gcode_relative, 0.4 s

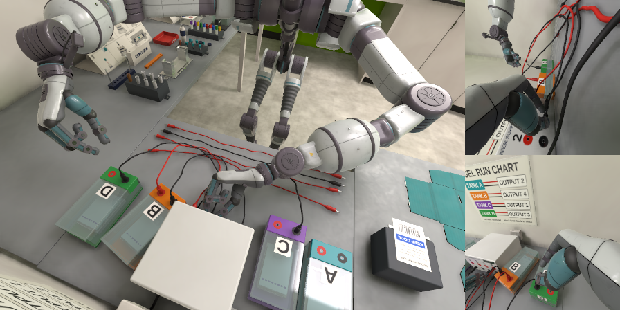R 940 -321 208, 0 57 -82, 100 -1 0, 5, tips 22 40 153, 24 77 155, 9 55 93. L 941 -12 42, 82 -20 -54, 0 94 -34, 2, tips 23 -42 153, 24 -73 154, 9 -56 78. Base. Camera 1173 101 632, -60 -17 -78, -33 94 4

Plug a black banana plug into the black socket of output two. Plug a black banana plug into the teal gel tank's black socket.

T1 G91 G1 X-44.2 Y2.6 Z-10.3 A-8.2 B-0.2 C0.0 S5.7
T2 G91 G1 X-45.5 Y14.3 Z42.3 A0.7 B0.6 C5.4 S5.2
T2 M100 (thumb) -0.5 1.3 0.8
T2 M100 (index) 0.0 -1.8 1.0
T2 M100 (middle) 0.0 1.0 8.5
